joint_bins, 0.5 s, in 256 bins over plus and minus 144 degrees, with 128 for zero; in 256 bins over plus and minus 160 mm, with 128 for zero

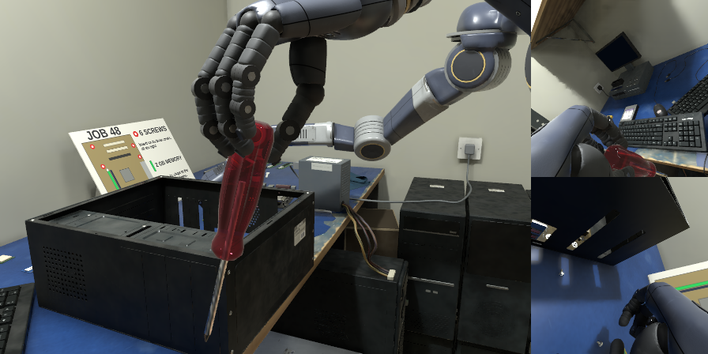R joints 34 57 -51 43 54 -50 -46, 696 -329 50, 15 -23 -96, 83 56 0, 7, tips 17 31 106, 18 63 108, 6 44 74, -10 40 66, -21 39 59. L joints 89 75 -51 122 55 -95 39, 413 430 361, 24 15 -96, -86 -43 -28, 22, tips 15 -30 124, 22 -65 124, 5 -68 125, -12 -60 121, -28 -65 109. Torso joints 663. Base. Camera 341 743 411, 19 -95 -24, -98 -19 -2

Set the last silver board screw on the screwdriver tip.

126 128 129 123 130 130 123 20 128 128 128 128 128 128 128 128 128 128 128 128 128 128 128 128 128 128 128 128 128 128 18 129 128 128 128 128 128 128 128 128 128 130 127 128 128 128 128 128 128 128
